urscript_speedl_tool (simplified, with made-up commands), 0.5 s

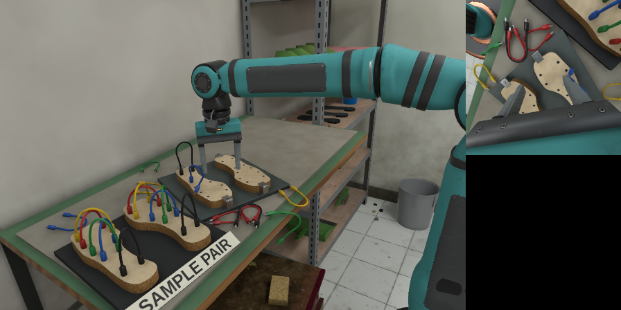R -54 378 810, 1 100 -5, -99 0 -14, 76. Camera 490, -2 39 92, 100 6 0

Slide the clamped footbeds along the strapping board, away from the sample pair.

speedl(in_tool([-0.190, -0.073, 0.025, 0.02, -0.05, -0.55]), a=5)
rq_move(80)
